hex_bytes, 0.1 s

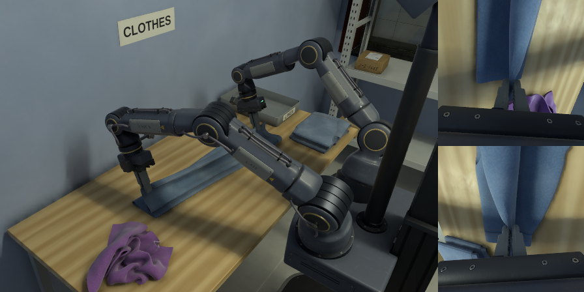R 178 781 1342, 30 93 -23, -74 38 55, 4. L -199 763 920, 30 93 -22, 74 -37 -55, 7. Base. Camera 842, 2 55 84, 100 -3 0

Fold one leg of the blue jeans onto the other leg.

7FC823827800800800FDA8017CC837800800800EEC800800800
